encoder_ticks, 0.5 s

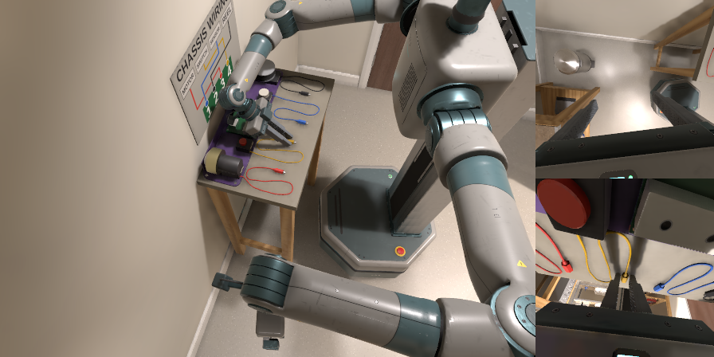R joints 72 17 -90 84 -65 93 -104, 449 -2 867, -68 11 -73, -15 -99 0, 21. L joints -9 107 10 102 107 -87 14, 462 595 1096, 0 0 -100, 0 -100 0, 128. Torso joints 725. Base. Camera 431 701 1874, 7 -48 -88, -100 -5 -5
2866,2236,1020,3005,1311,3107,863,21,1943,3271,2161,3208,3264,1062,2211,128,725,0,0,2048

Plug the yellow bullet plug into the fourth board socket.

2863,2234,1018,3000,1306,3105,859,0,1939,3272,2162,3206,3265,1064,2210,128,725,0,0,2048
